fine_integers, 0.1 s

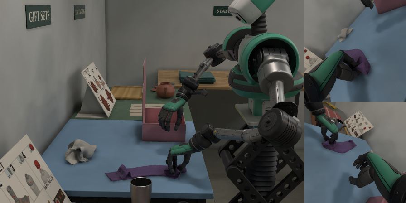R 341 -107 117, 10 12 -99, 70 70 16, 37, tips 15 21 124, 21 73 125, 4 73 125, -12 74 122, -28 75 109. L 327 125 21, 15 -7 -99, -88 43 -17, 4, tips 15 -36 125, 22 -55 127, 3 -56 126, -13 -48 122, -28 -49 110. Base. Camera 408 1597 644, 1 -97 -23, -100 -2 2
34125,-10715,11731,11831,28462,2341,3687,1512,2105,12416,2111,7314,12533,418,7270,12509,-1234,7368,12187,-2797,7537,10914,32662,12457,2054,-16087,25816,-2200,400,1534,-3628,12518,2210,-5503,12675,337,-5552,12569,-1310,-4846,12169,-2783,-4947,10957,0,0,0

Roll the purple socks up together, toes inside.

34143,-10706,11725,11832,28465,2338,3694,1513,2033,12459,2113,7254,12534,415,7298,12514,-1232,7373,12184,-2793,7555,10913,32593,12532,1774,-16123,25845,-2138,0,1632,-5362,11943,2063,-4351,12265,390,-5080,12398,-1290,-4760,12135,-2772,-4912,10953,5,0,1
